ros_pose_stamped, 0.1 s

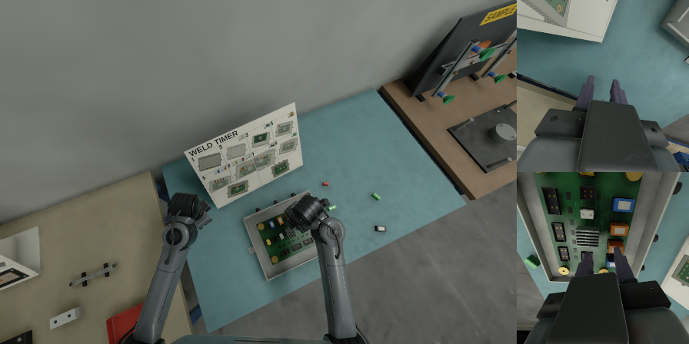R 330 -130 923, 0 0 -100, 77 64 0, 40. L 329 209 937, 0 0 -100, -73 -68 0, 32. Base. Camera 216 2 1714, 36 1 -93, 3 -100 0
right_pose: {position: {x: 0.3297, y: -0.1296, z: 0.9234}, orientation: {x: -0.426, y: -0.905, z: -0.001, w: 0.002}}
right_gripper: {position: 0.0399}
left_pose: {position: {x: 0.3294, y: 0.2092, z: 0.9366}, orientation: {x: -0.916, y: 0.401, z: 0.000, w: 0.001}}
left_gripper: {position: 0.0317}
base: {forward: 0.0000, left: 0.0000, turn_left: 0.000}

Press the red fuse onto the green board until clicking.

right_pose: {position: {x: 0.3647, y: -0.1592, z: 0.9244}, orientation: {x: -0.351, y: -0.936, z: 0.001, w: 0.001}}
left_pose: {position: {x: 0.3297, y: 0.2091, z: 0.9367}, orientation: {x: -0.916, y: 0.401, z: 0.000, w: 0.001}}
base: {forward: 0.0002, left: -0.0001, turn_left: 0.000}
